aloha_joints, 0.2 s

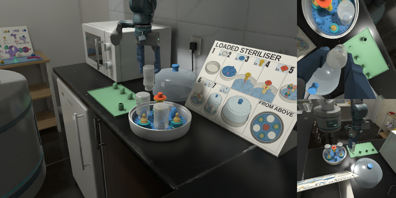R joints -4 48 92 0 40 -24, 634 40 167, 0 0 -100, -46 89 0, 48. Torso joints 414. Camera -10 -641 458, 64 65 -41, 71 -70 -1
[-0.064, 0.845, 1.601, 0.006, 0.693, -0.420, 0.53, 0.414]

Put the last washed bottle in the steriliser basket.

[0.028, 0.835, 1.618, -0.004, 0.681, -0.339, 0.44, 0.414]
